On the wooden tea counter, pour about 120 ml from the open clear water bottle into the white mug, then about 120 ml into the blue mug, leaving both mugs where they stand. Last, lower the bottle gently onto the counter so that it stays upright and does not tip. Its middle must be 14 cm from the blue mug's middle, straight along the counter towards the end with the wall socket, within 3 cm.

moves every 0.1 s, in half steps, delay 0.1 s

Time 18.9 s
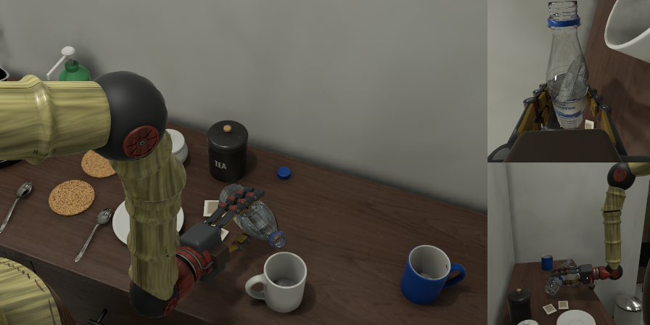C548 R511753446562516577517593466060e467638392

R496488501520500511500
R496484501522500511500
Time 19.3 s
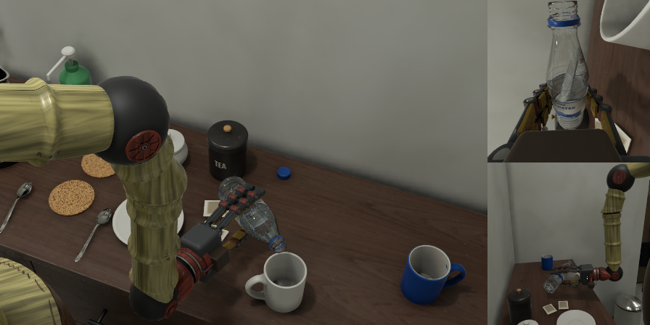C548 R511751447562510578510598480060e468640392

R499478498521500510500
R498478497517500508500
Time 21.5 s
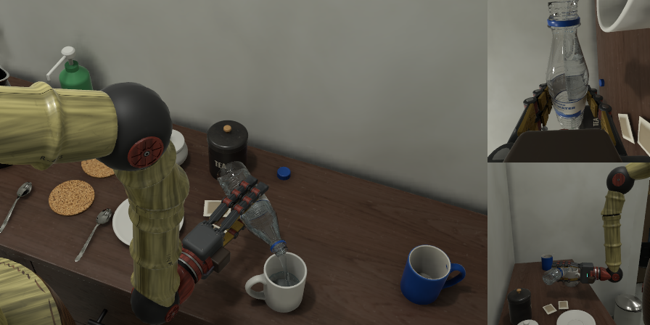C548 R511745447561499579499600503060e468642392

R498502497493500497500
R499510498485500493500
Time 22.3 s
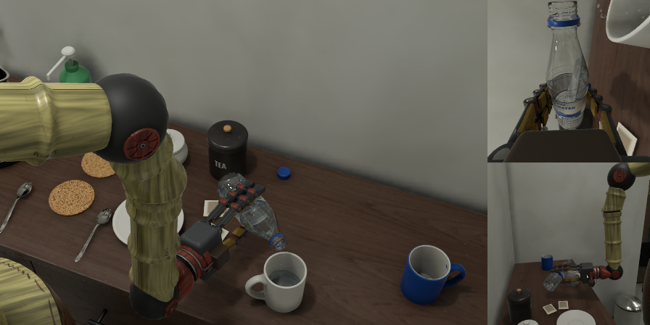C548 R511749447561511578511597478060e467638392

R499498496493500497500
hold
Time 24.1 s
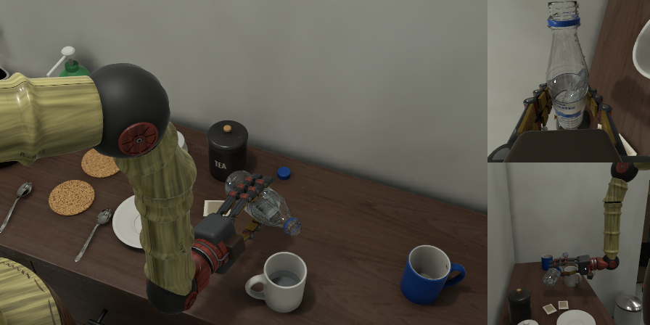C548 R517742446554515583520593470060e469630386

R586472477494466495500
R590488472498466497500
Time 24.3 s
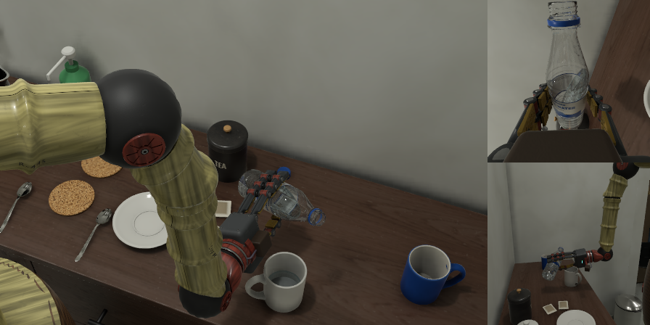C548 R526738445544517588526591469060e473625378

R594504467500466500500
R592516464502466503500
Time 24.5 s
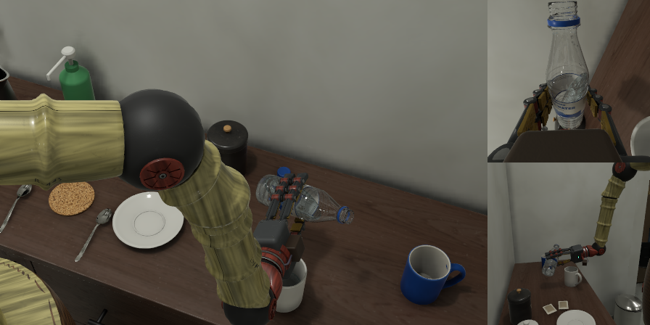C548 R535738442532517593531591473060e480626371

R587526464506468508500
R581532469507470510500
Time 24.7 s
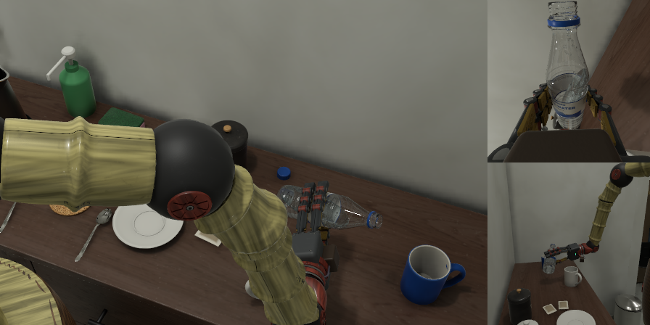C548 R545741439519516597533592478060e487632366

R569534477505476511500
R555532484504482509500
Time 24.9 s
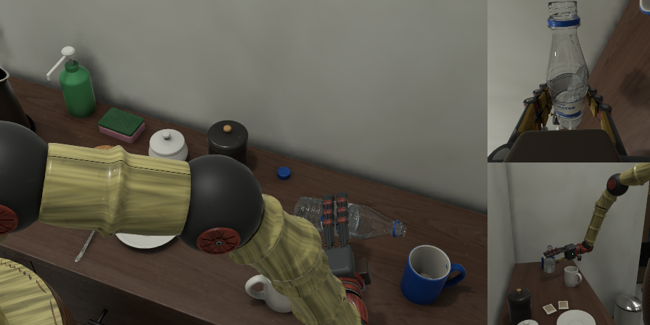C548 R554745436507514599531594484060e495642362

R535522491503490508500
R519512496503494505500
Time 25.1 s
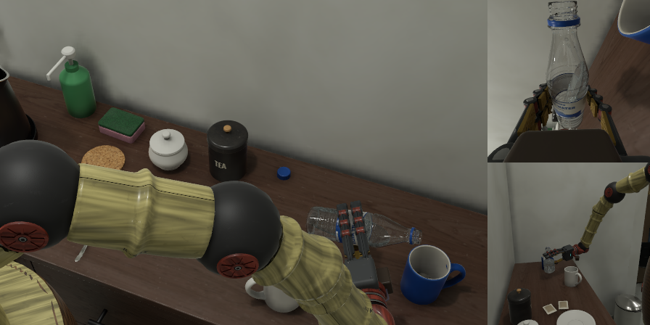C548 R560749434500513599528595488060e500651360

hold
R500498500500500500500
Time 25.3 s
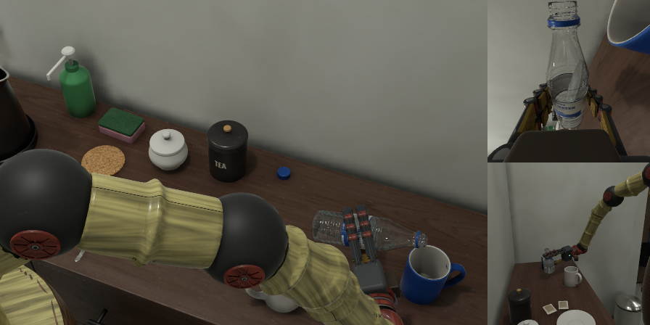C548 R562750434497512599527596489060e502656360

hold
hold
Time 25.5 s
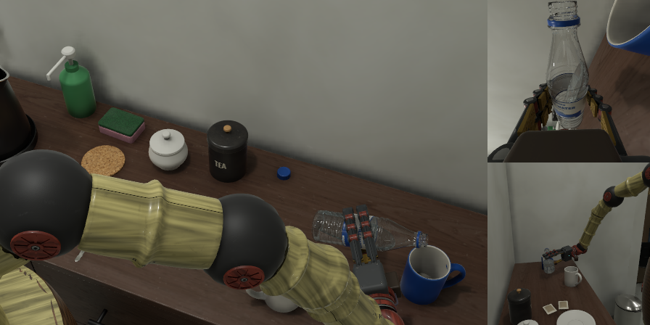C548 R562750434498512599527596489060e502656360

hold
hold
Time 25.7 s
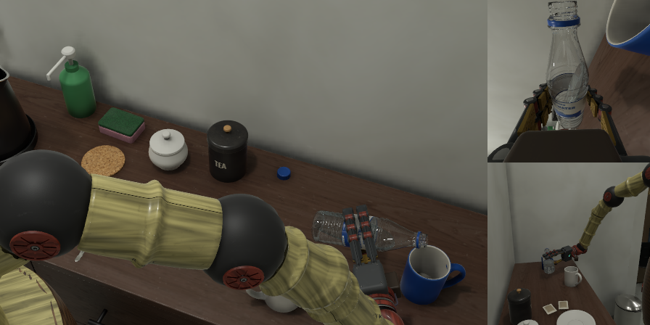C548 R562750434498512599527596489060e502656360

R496494501
R494494502
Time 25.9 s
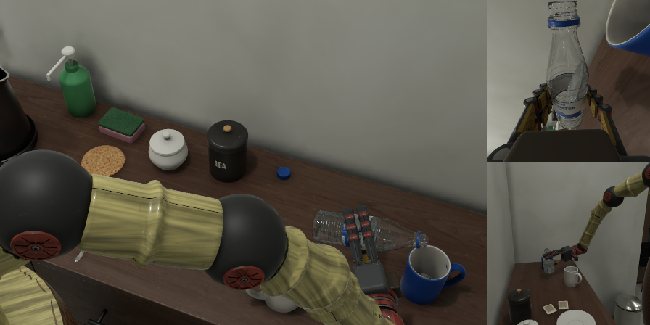C548 R562750434498512599527596489060e502656360

hold
Re497520502
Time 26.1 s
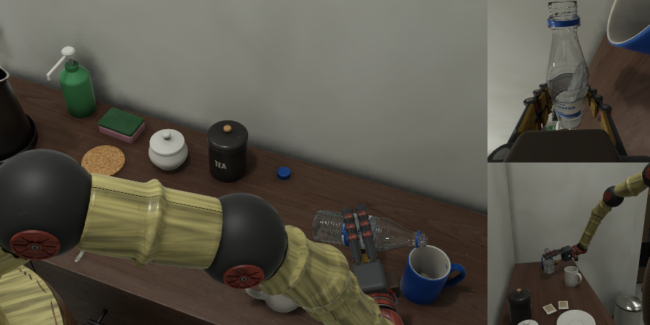C548 R561750434498512599527596489060e502656360

hold
hold
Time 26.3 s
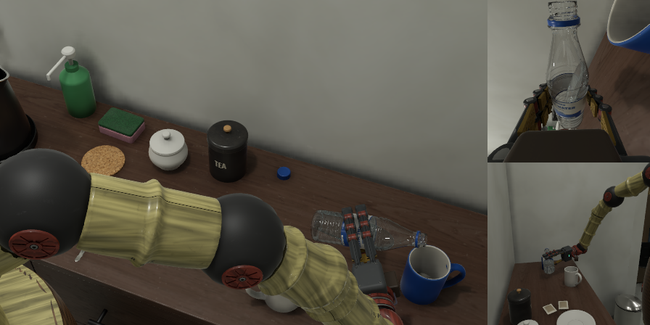C548 R561750434498512599527596489060e502656360

R497492499503500508500
R496490501506498515500
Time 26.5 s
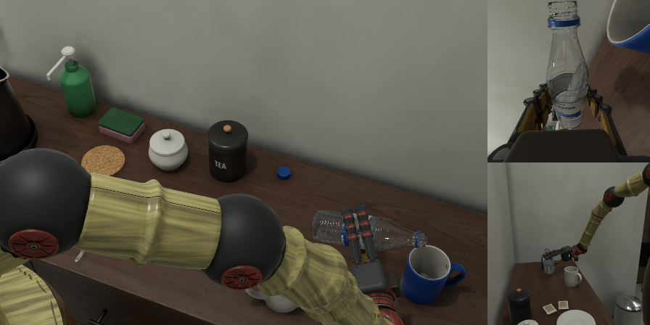C548 R561750434498512599526596489060e502657360

R493488500508500519500
R494486499510500522500
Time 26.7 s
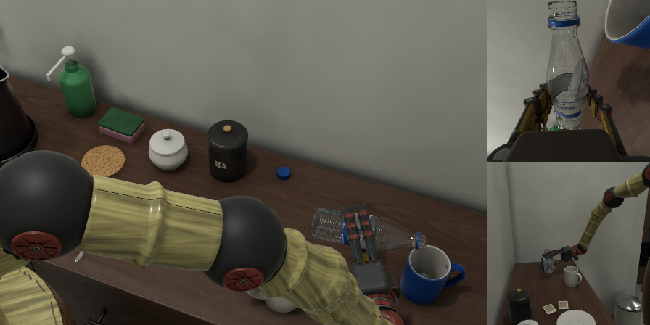C548 R561749434496510599520598491060e502657360

R494482499513500525500
R497480499511500524500
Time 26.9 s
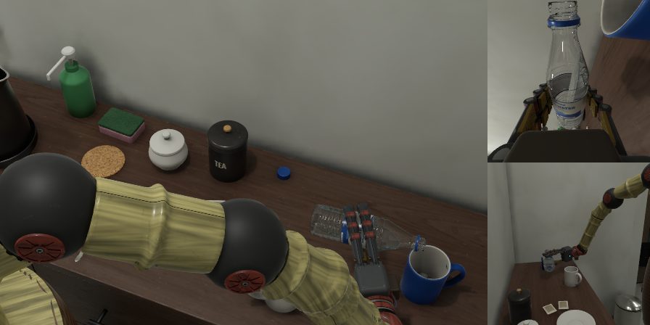C548 R561748434496505600511599495060e503658360

R499480498509500520500
R499478498507500517500
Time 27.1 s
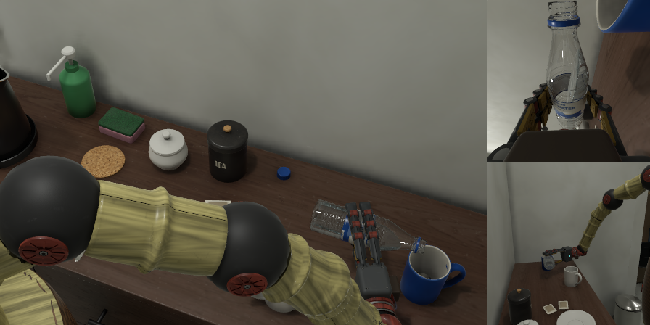C548 R561747434496501600502600499060e503660360

R499484498505500511500
R498488501503500505500
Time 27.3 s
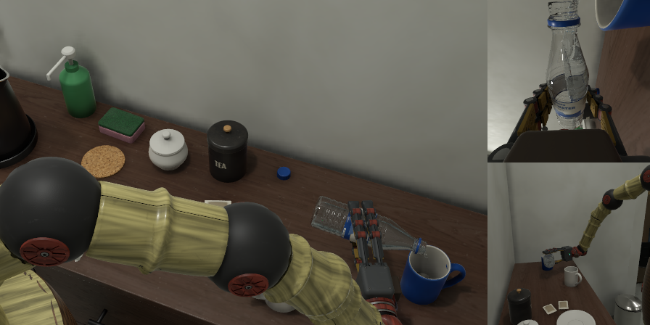C548 R561745434496498600496600501060e504660359

R498492501502500503500
hold
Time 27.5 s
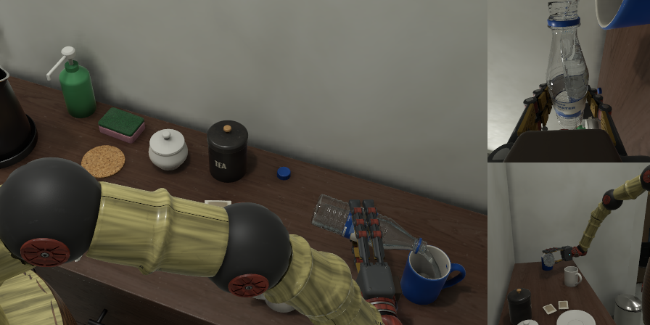C548 R561744434496497600495600503060e504660359

R497494499
R497494499501500502500
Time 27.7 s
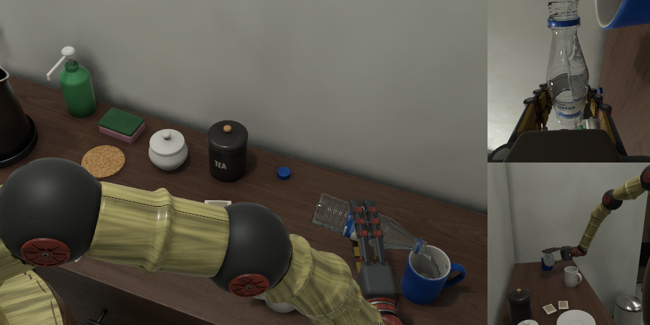C548 R561744434496497600494600503060e504660360

R497492499
R497494499501500502500
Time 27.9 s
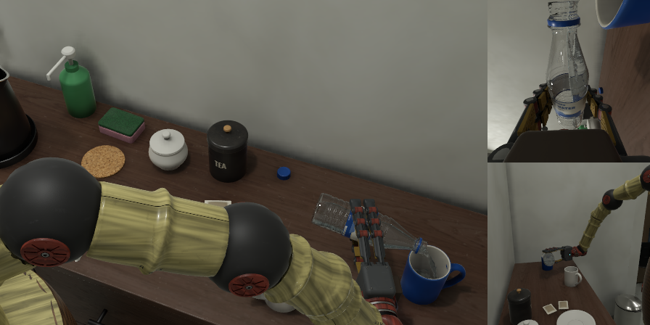C548 R561744434496497600493600503060e504660359

R499492498501500502500
R497494499499500503500
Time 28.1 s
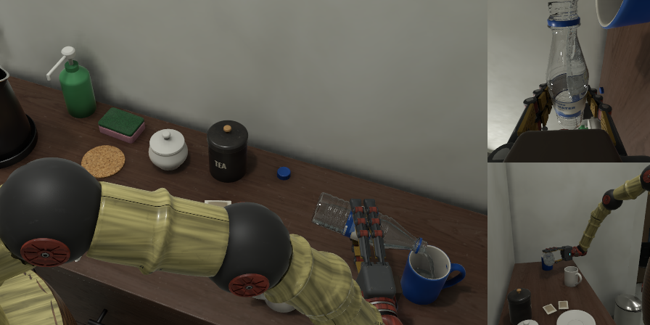C548 R561744434496496600492600503060e504660359

R498492501499500503500
R497492499501500502500
